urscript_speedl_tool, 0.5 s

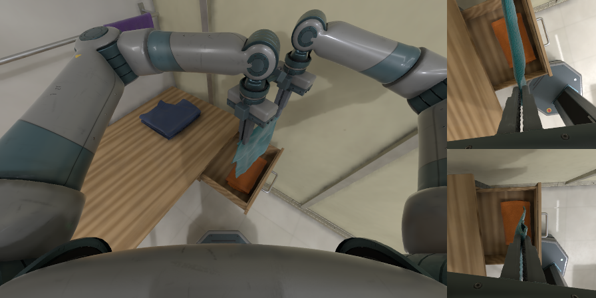R 206 391 449, -1 100 1, 69 1 -72, 6. L 69 391 318, -1 100 1, 69 1 -72, 5. Base. Head 0 54. Camera 1481, 0 82 58, 100 0 0

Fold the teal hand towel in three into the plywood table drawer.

speedl(in_tool([0.024, 0.012, 0.077, -0.03, -0.01, -0.19]), a=5) # right
rq_move(247) # right
speedl(in_tool([0.023, 0.052, 0.079, -0.02, 0.00, -0.20]), a=5) # left
rq_move(246) # left
set_base([0.000, 0.000, 0.000])
set_head([0.00, 0.00])
